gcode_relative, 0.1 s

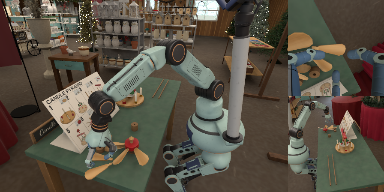R 496 393 88, 14 12 -98, 94 30 17, 54, tips 0 -34 136, 31 17 136, -30 17 136. Base. Camera 292 836 624, 4 -88 -47, -100 -6 2

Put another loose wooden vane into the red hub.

G91 G1 X4.1 Y0.8 Z-2.4 A0.0 B1.4 C-4.1 S53.4
